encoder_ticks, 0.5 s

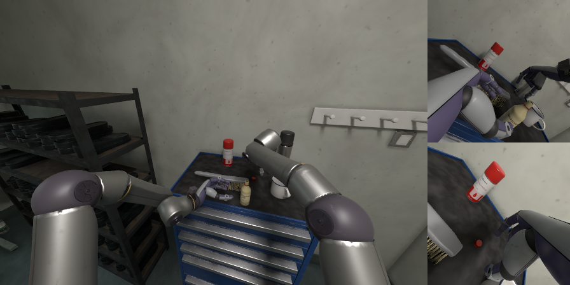R joints -26 46 59 -48 50 27, 705 -91 1070, 12 -21 -97, 98 19 8, 36, tips 16 10 137, 26 91 138, 5 36 98, -11 31 88. L joints 3 26 116 126 42 -83, 553 49 1040, 27 -94 -20, -96 -27 -1, 65, tips 17 -11 137, 26 -92 138, 5 -93 138, -16 -93 134. Camera 61 18 1480, 90 17 -40, 19 -98 0
1750,2577,2721,1502,2616,2357,36,16,10,137,26,91,138,5,36,98,-11,31,88,2084,2348,3366,3478,2525,1106,65,17,-11,137,26,-92,138,5,-93,138,-16,-93,134

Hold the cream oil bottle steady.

1766,2703,2527,1527,2660,2283,36,16,10,137,26,91,138,5,36,98,-11,31,88,2059,2370,3373,3548,2526,1054,66,17,-11,137,26,-93,138,5,-93,138,-16,-92,134
